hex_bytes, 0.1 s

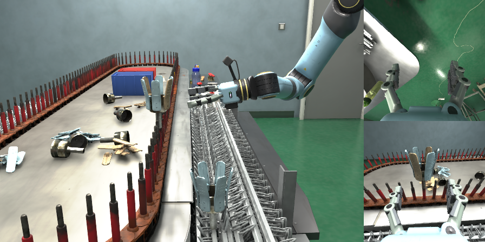R 18 222 986, -98 19 6, 6 -1 100, 96. L 439 252 330, 0 100 0, 70 0 -72, 104. Camera 417, 0 28 96, 100 1 0

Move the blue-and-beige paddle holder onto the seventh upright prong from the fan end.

8067FD86E800800800137800800800800800800000
